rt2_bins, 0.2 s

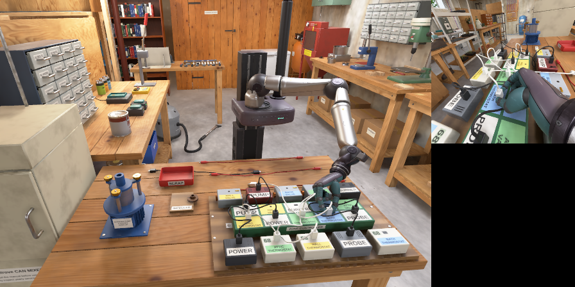R 679 61 72, 69 -18 -70, -12 -98 14, 6, tips 17 32 124, 16 62 125, 7 44 67, -10 41 60, -22 40 53. Base. Camera 1284 -422 670, -88 14 -45, 16 99 -1

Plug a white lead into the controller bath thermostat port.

0 128 128 128 128 128 128 212 127 124 128 128 132 128 128 128 130 128 128 129 128 128 129 128 128 128
